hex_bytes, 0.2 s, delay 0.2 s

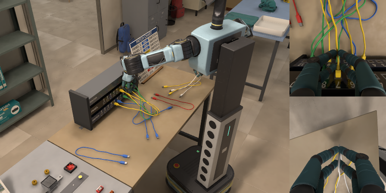R 418 1161 1881, 0 100 0, 65 0 -76, 0, tips 19 -3 131, 19 8 132, -19 5 131, -19 -4 131. L -101 1085 1573, 0 100 0, -54 0 -84, 1, tips 19 7 133, 19 -10 133, -19 -10 131, -19 13 131. Base. Camera 1219, 0 59 81, 100 0 0

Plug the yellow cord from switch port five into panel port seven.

800800800800800800FFF8008008008008008008008008008008008007D0806800800800800FFF800800800800800800800800800800800800800800800
